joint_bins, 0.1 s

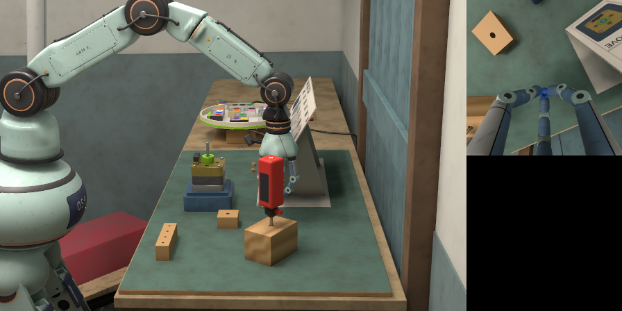R joints 7 48 74 1 52 -32, 607 -74 95, 1 0 -100, 91 42 1, 12, tips 0 -13 146, 12 7 146, -12 7 146. Torso joints 306. Base. Camera 611 -1723 693, -7 95 -29, 100 6 -2

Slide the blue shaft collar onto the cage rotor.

125 115 145 127 124 121 0 128 128 128 128 128 128 128 128 128 128 128 128 128
